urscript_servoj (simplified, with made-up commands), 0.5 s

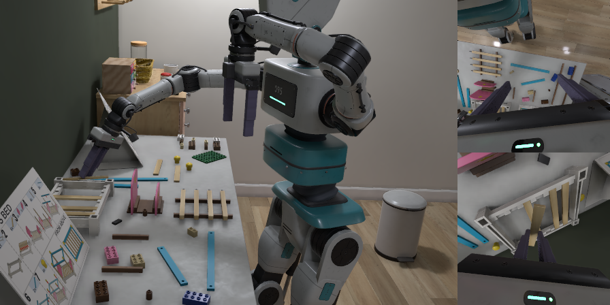R joints 81 44 -96 72 -110 51 -95, 680 -320 122, 50 0 -87, 65 66 38, 21. L joints 134 40 -98 111 129 -97 71, 341 152 417, 0 0 -100, 0 100 0, 128. Torso joints 389. Base. Camera 840 1293 772, -37 -87 -33, -93 37 6
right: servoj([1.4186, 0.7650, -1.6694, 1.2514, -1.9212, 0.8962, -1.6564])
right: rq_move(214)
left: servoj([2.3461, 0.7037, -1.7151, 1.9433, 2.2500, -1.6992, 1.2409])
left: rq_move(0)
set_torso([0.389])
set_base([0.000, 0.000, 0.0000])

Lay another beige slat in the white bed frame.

right: servoj([1.3875, 0.6628, -1.7365, 1.2091, -2.1354, 0.7507, -1.7673])
right: rq_move(255)
set_base([0.000, 0.000, 0.0002])
